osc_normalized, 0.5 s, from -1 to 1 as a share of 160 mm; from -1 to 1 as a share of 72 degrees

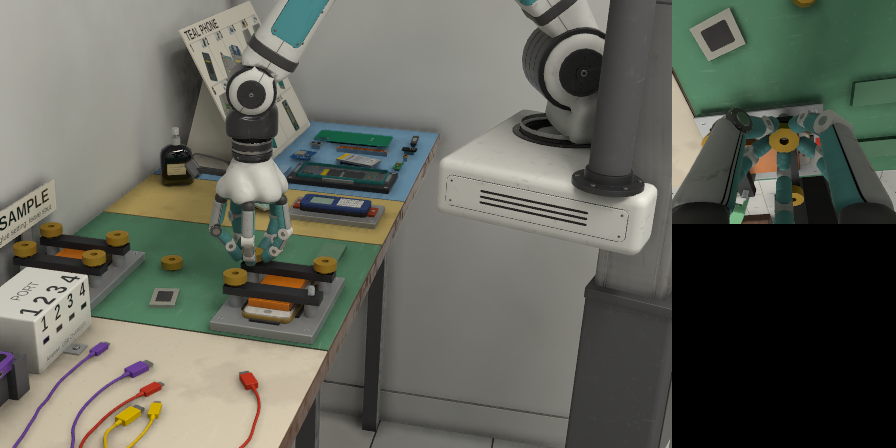R 437 261 67, 0 0 -100, -70 -72 0, 29, tips 0 -23 146, 21 -7 146, 14 18 145, -13 17 146, -21 -7 146. Base. Camera -336 1358 654, 46 -80 -37, -86 -51 3

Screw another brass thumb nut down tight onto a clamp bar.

[-0.002, -0.006, 0.001, -0.002, 0.001, 0.146, 0.58, 0.000, -0.056, 0.028, 0.064, -0.032, 0.026, 0.036, 0.056, 0.026, -0.034, 0.070, 0.033, -0.062, -0.022, 0.027, 0.000, 0.000, 0.000]
